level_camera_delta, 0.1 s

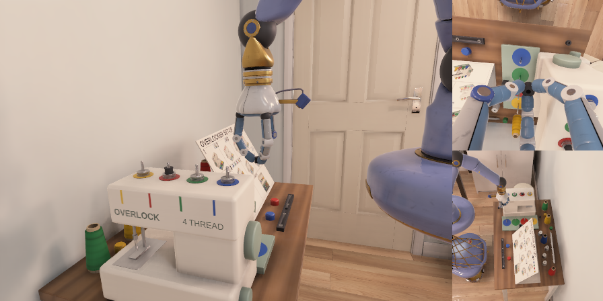R 64 149 577, 0 100 0, -70 0 -71, 12, tips 0 -13 146, 13 8 146, -12 7 146. Base. Camera 414, -1 23 97, 100 4 0

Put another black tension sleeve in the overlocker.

R470479462500500500488t500510495i488492493m513493493 B500500500
